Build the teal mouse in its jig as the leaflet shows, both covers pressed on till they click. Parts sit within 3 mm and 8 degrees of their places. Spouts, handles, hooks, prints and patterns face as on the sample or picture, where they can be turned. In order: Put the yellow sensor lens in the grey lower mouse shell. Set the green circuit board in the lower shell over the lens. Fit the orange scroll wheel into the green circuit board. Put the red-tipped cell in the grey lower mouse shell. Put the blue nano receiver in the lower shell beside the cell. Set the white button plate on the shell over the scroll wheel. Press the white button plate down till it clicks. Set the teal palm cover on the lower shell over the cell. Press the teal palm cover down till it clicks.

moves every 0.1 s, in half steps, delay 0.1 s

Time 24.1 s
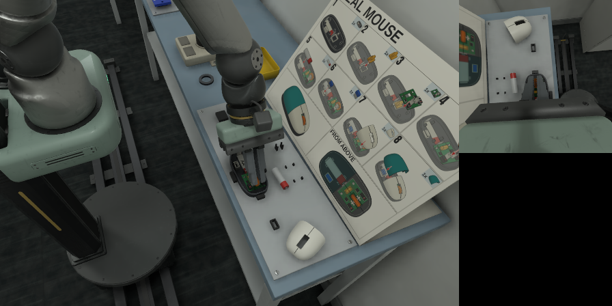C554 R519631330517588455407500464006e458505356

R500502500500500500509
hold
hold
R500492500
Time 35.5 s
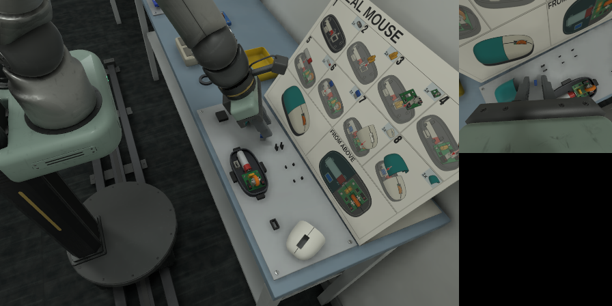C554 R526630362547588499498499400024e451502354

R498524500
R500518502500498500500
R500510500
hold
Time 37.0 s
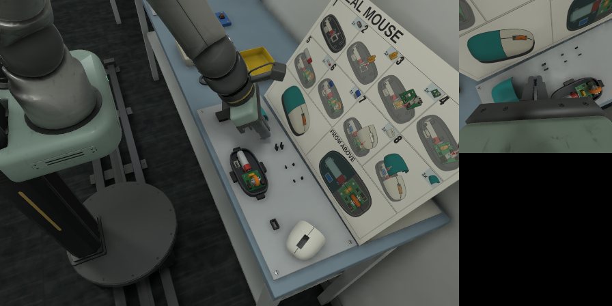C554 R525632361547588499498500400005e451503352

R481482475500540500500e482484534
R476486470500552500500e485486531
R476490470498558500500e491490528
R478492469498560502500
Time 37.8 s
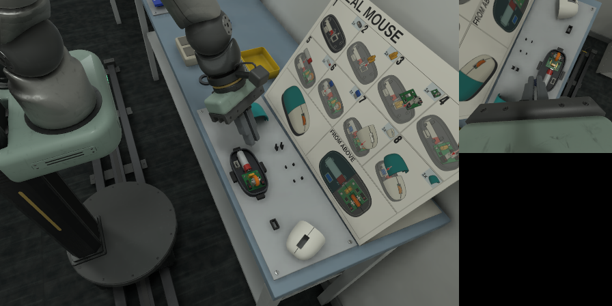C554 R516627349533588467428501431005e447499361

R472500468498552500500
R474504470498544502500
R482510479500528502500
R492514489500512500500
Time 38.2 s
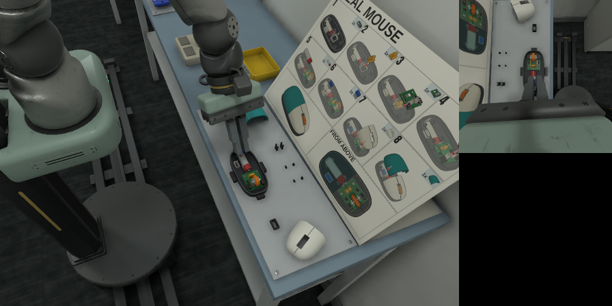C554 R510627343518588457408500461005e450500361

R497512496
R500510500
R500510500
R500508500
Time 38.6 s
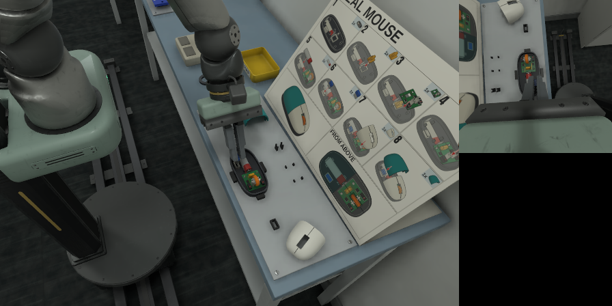C554 R509630342517588456407500464005e452501360

hold
R500502500
hold
R500500500
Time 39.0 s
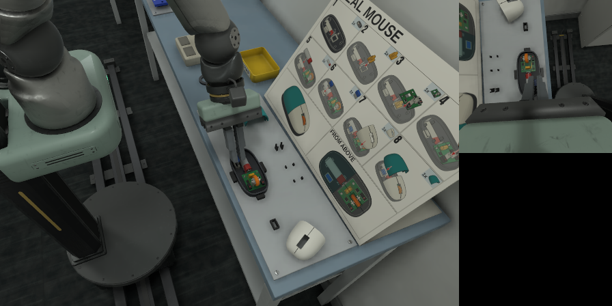C554 R509631342517588456407500464005e453502360

hold
R500504500
R500508500
R500510500
R500510500
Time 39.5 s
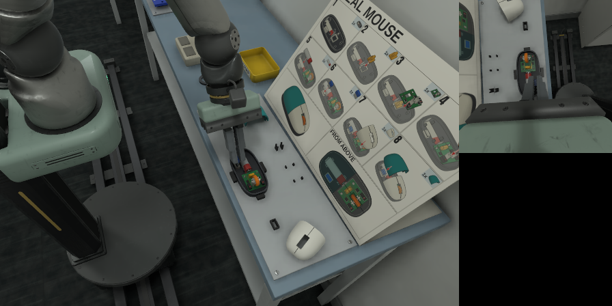C554 R509632342517588456407500464005e454502360

R500510500e508506490
R500510502
R500506500
hold
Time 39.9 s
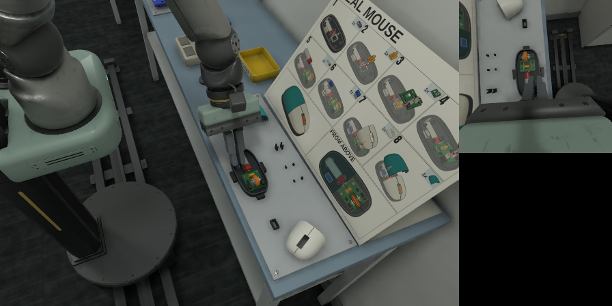C554 R509634342517588456407500464005e456503359

hold
R500500500500500500510
R500500500500500500505
hold
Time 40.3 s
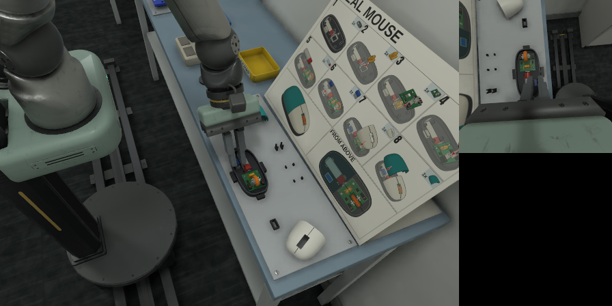C554 R509634342517588456407500464015e456503359

hold
R500496500
R502486498
R508478488500506500500
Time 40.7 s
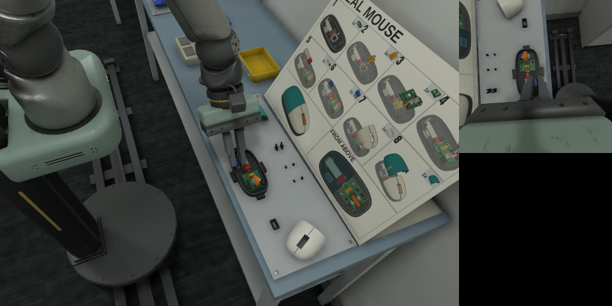C554 R509633342517588456407500464010e454503359

R521476472500516500500
R535478453500530500500
R544480438498548500500
R549484433496558501512
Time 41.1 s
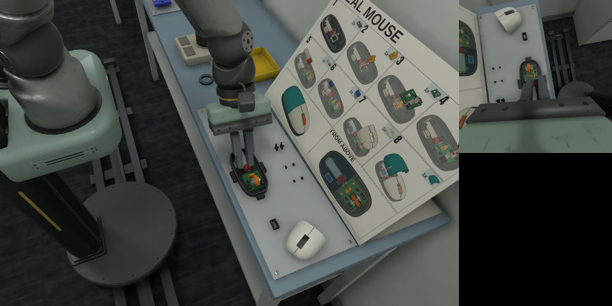C554 R516627332506588453401500487010e457505355

R548488435496560501500
R546490437496562499521
R544492438496562501500e555550464
R548496437496560501519e556558460
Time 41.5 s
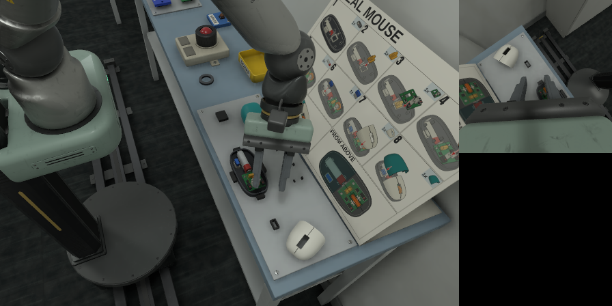C554 R525625320486587453404500528044e468514348

R551498432498558500500
R548500437498550500511
R541504446498534500500
R530508462498518500500
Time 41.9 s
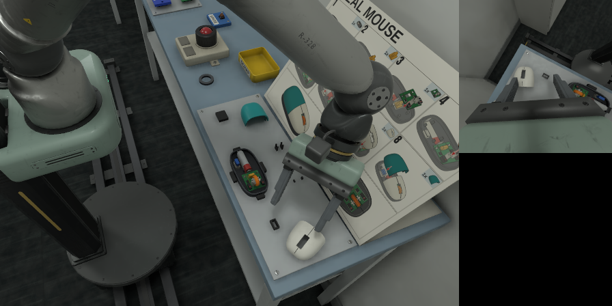C554 R535625306467586461423499564074e480529341

R515512481
R505514495
R502512498
R502508498
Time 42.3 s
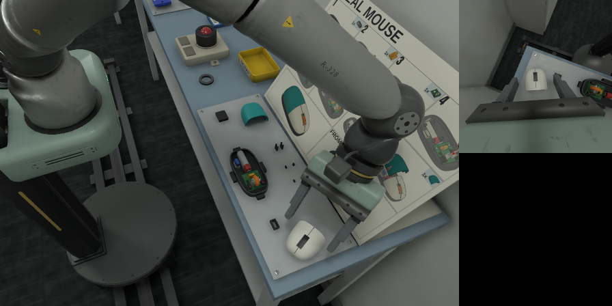C554 R538628302465586463426499568074e482533339

R500504500
hold
hold
R500498500500502500500
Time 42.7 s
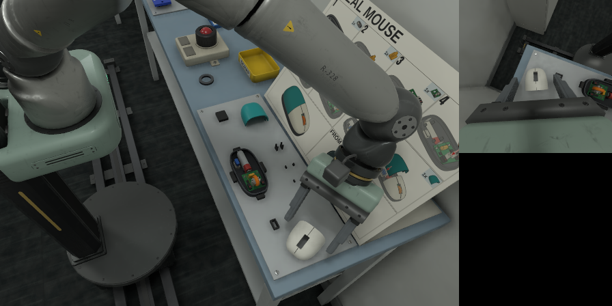C554 R538629302465586462426500567074e482533339

hold
hold
R500508500
R500518500500502500490
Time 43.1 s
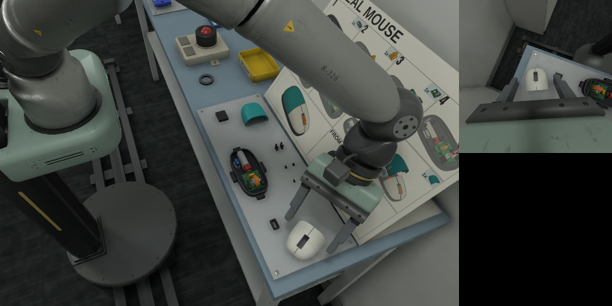C554 R538628302465586463427500568074e483533339

R500528500
R500534500
R498530500
R500520500
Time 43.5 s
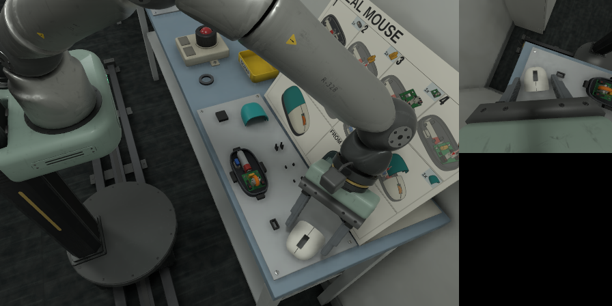C554 R538635302464586463427499569064e485536339

R500510500
hold
hold
R500498500500500500487
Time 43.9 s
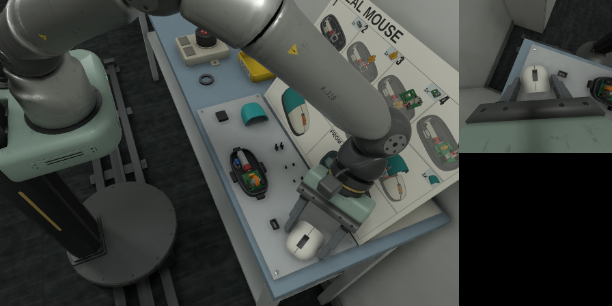C554 R538637302464586463427500569064e485537339

hold
R500500500
hold
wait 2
R500488500
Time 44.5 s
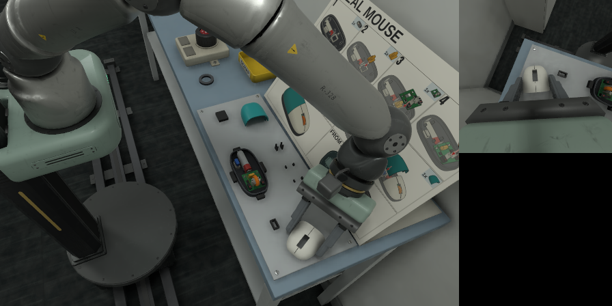C554 R538637302464586463427500569055e485537339

R498476502500498500500
R490470514500488500500
R482470525500476500500
R472470539500460500500
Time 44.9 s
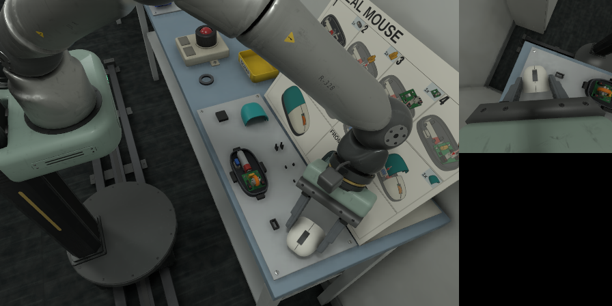C554 R537632304467586461423500564055e481530341

R466476549500448500500e446430526
R465480553500442500500
R466486551500440500500
R466490551500438500500
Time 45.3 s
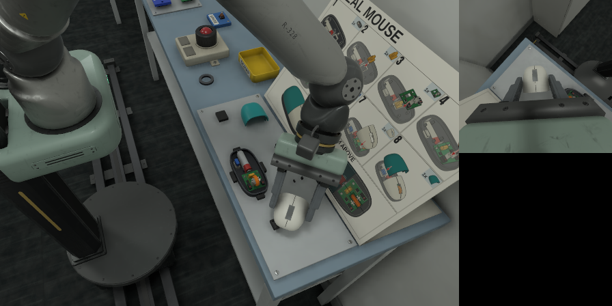C554 R530627314486586450404500528055e469515348

R466492551500440500500
R465494555500442500500
R463496557500444502500
R466502551502458502500
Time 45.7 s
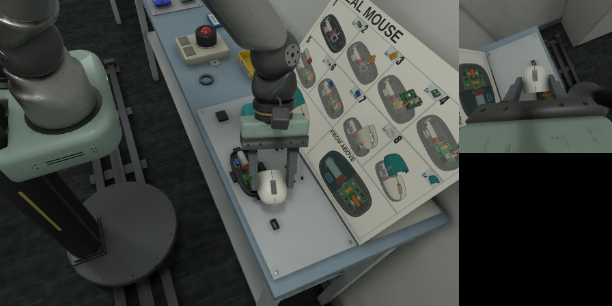C554 R522625326509585449402500482055e457505356

R472508539502474500500
R484516523500486500500
R493522507e513508492
R500522500
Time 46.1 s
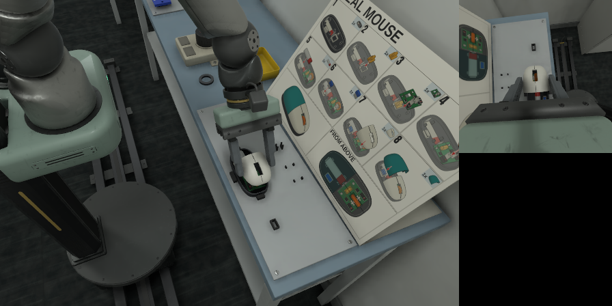C554 R517628334518586452407500464055e455503357

R500514500
R500508502
R500508500
hold
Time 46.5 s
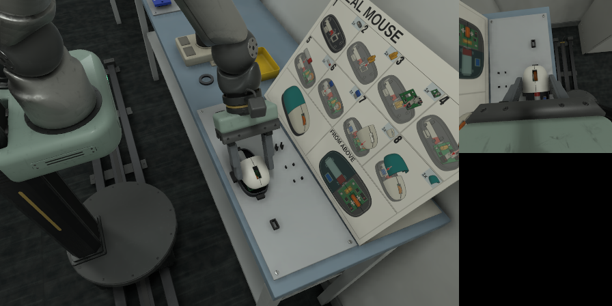C554 R517630334518586452406500465055e457505356

hold
hold
R500506498
R500514498
R500516500
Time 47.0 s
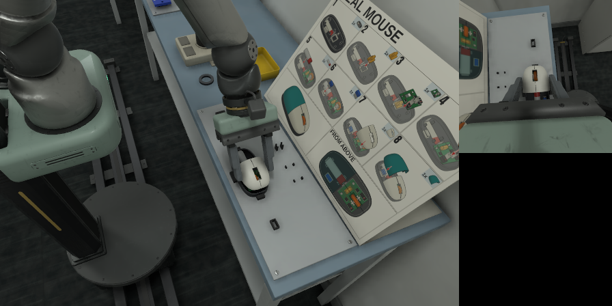C554 R517632333518586452406500465056e459506356

R500514500
R500512500
R500510500
R500506500
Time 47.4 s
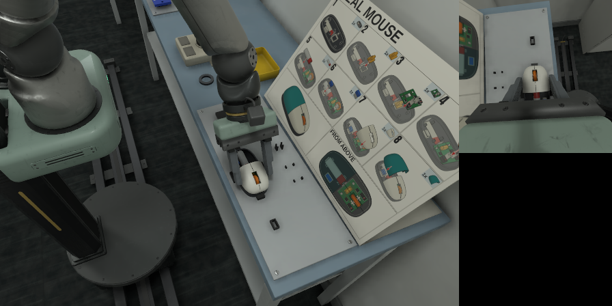C554 R517635333518586452406500465056e461507355

hold
hold
R500500500
hold
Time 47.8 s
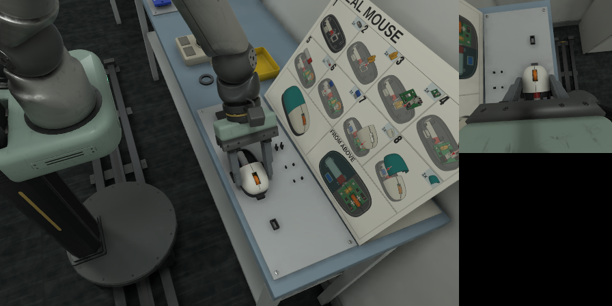C554 R517635333518586452406500465056e461507356

hold
hold
R500500500500500500510
hold
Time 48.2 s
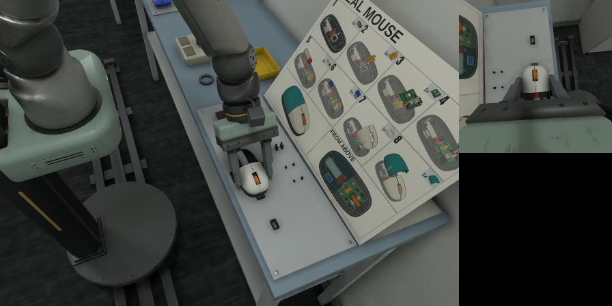C554 R517635333518586452406500465056e461507356

hold
hold
R500498500
R500492500
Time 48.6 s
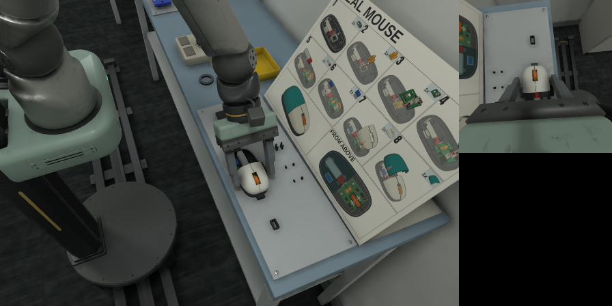C554 R517635333518586452406500465066e461507356

R500482500
R500470498
R501468494
R504482489
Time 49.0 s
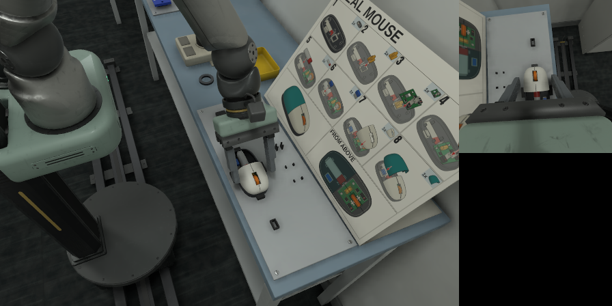C554 R517630333518586452406500465066e456504357

R506494487500500500460
R505500491500500500460
R501502496500500500460
R500508498500500500486
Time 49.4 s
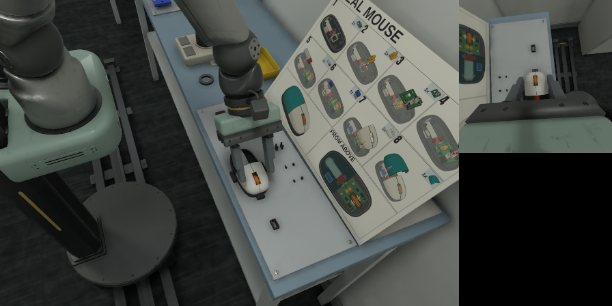C554 R518629331518586452407500465025e456504356

R500512500
R500516502
R500518502
R498522502
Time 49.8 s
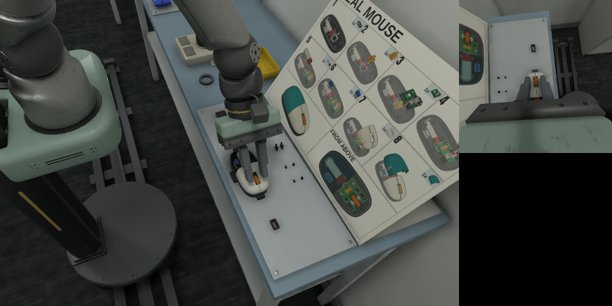C554 R518630331519585451406500465020e458505356

R499524504
hold
hold
R495508509
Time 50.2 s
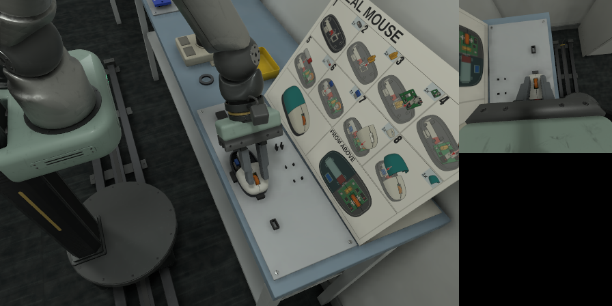C554 R519631330519585450406500465020e458505356

R496496511
R499482520
R502468536504502501500
R503468566504504501500
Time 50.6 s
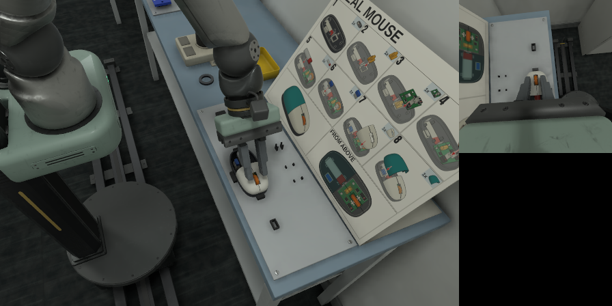C554 R518628334518586452406500465020e455503358

R503478589504504501508
R503486601504504501500
R501494601504506501523e514504522
R504502603504506501500
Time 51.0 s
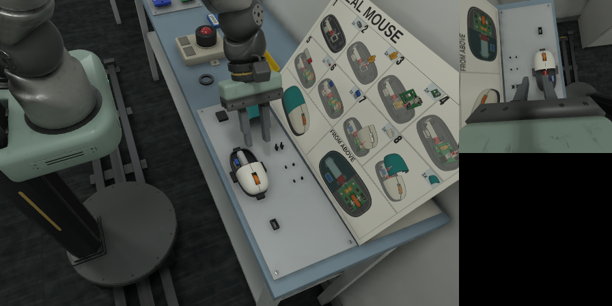C554 R519623356516587454405500468051e455502364

R505506599504504501523
R503510585502502502500
R501516563502502502500
R502518534
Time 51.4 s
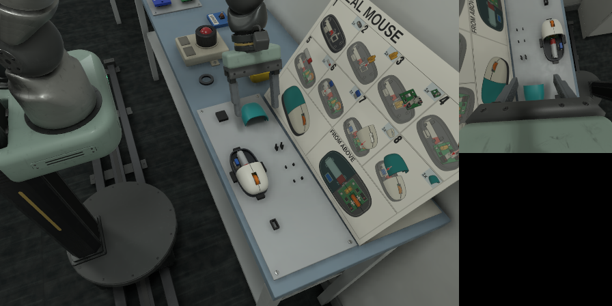C554 R520625373514588455404500471074e461505370

R500516510
R500512502
R500510500
hold
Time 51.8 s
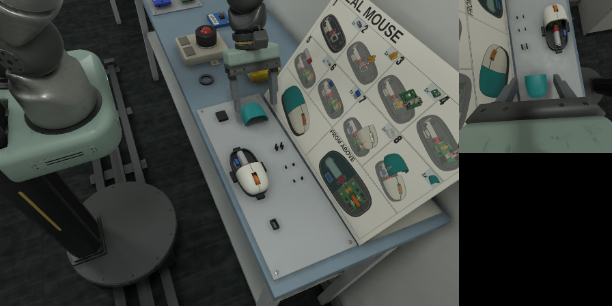C554 R520628376514589456404500471074e464507370

hold
R500500500
hold
R500502500
R500508500
R500516502500498500490
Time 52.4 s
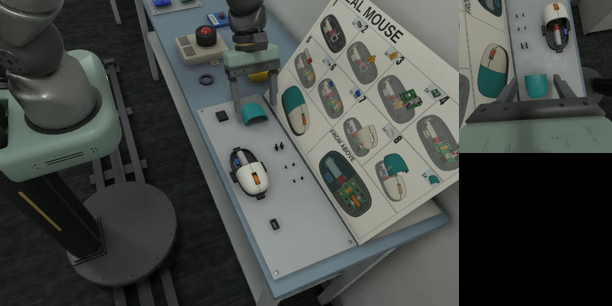C554 R520629376514589456404500471074e465507370

R500528502
R500536500
R500530500
R500518500
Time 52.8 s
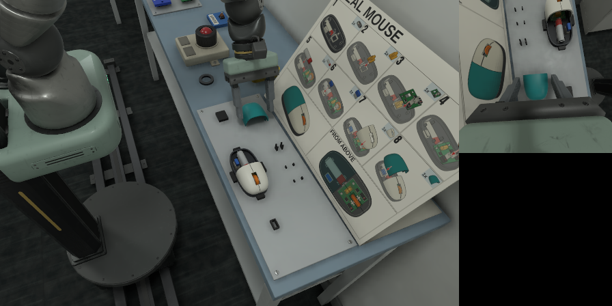C554 R520635376514589456405500470064e469510371

hold
R500504500
R500500500500500500487
R500500500
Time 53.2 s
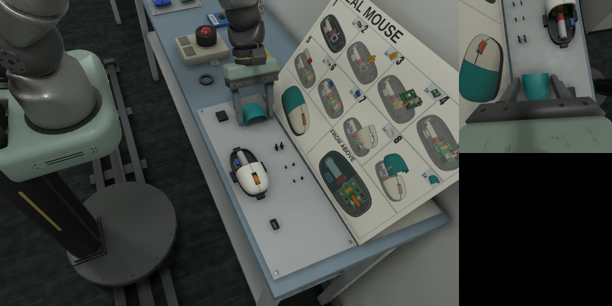C554 R520637376514589456405500470064e470511371

hold
hold
hold
hold
R500488500
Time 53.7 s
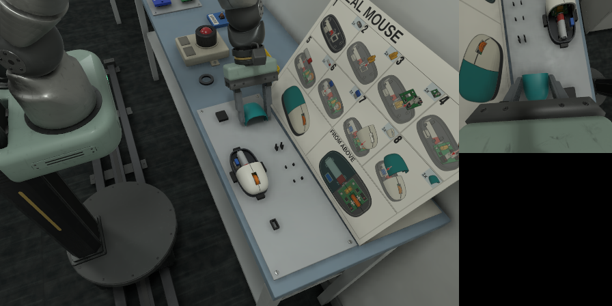C554 R520637376514589456405500470054e470511371

R499474496
R496464476500498500500
R492458455
R488460431500496500500e448470470
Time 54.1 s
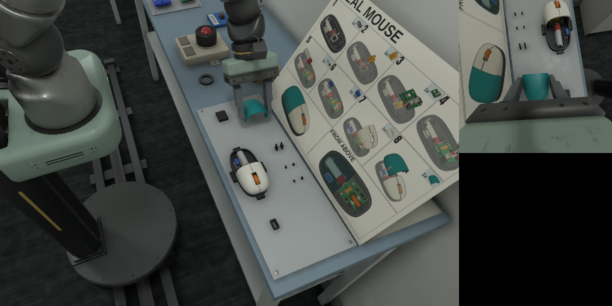C554 R519629371514589456405500469054e463506369

R485468415500494500500e447472467
R484480405
R484488407500496500500
R486496419500496500500
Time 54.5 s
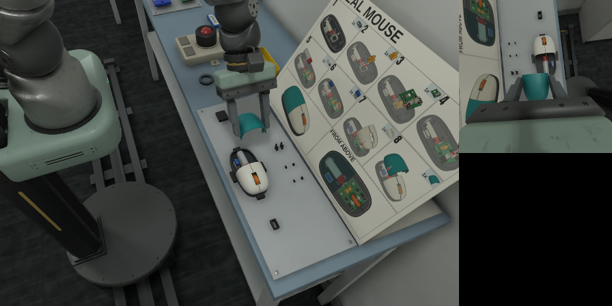C554 R516624351516589457406500466054e452501362

R489502435
R493512463
R497518484
R499516496
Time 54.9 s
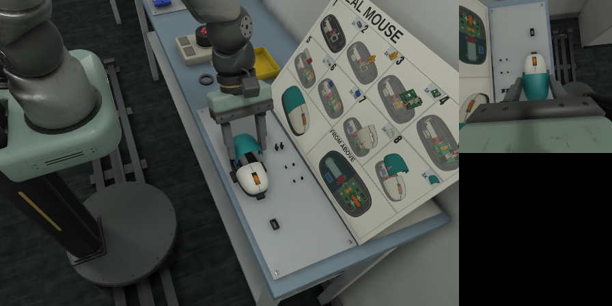C554 R514626342516589457406500465054e452501360

R500512500
R500508500
R500506500500498500500
R500504502
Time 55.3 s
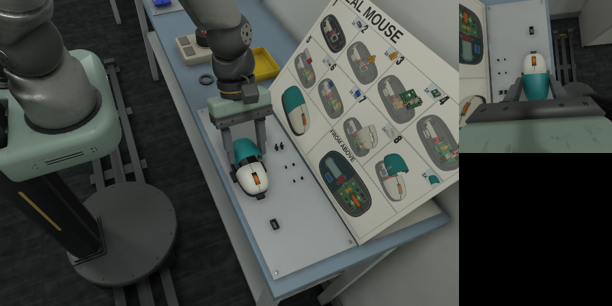C554 R514629342516589457407500464055e453502359

R500502502
hold
hold
R500506500
R500512500
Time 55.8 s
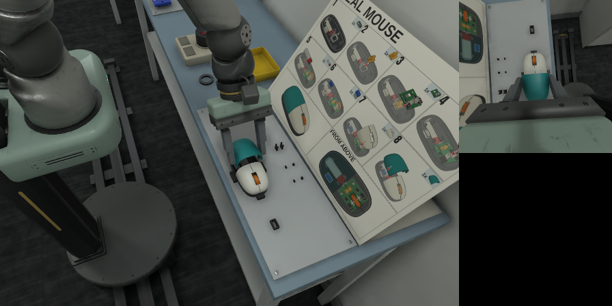C554 R514630342516589457407500464055e454502359

R500520500
R500522500
R500518500
R500514500
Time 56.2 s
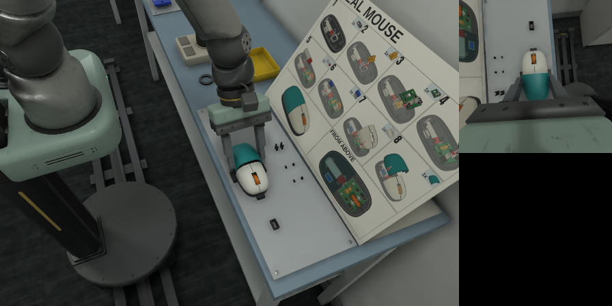C554 R514634342516589457407500464055e458504358

R500512500
R498510500
hold
R500504500
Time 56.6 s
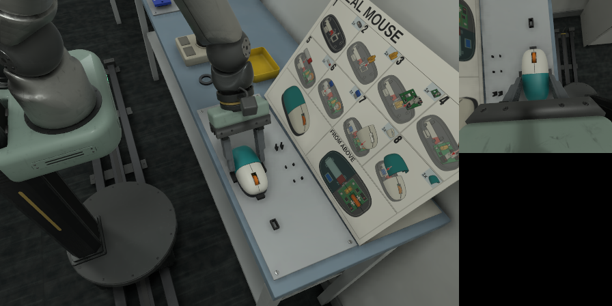C554 R514635342517589457407500464055e459505358

hold
hold
hold
hold
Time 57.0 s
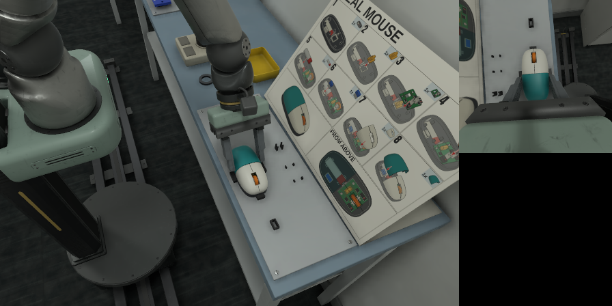C554 R514635342517589457407500464055e459505358

hold
R500500500
hold
hold
hold
R500500500500500500511
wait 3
R500498500
R500492500
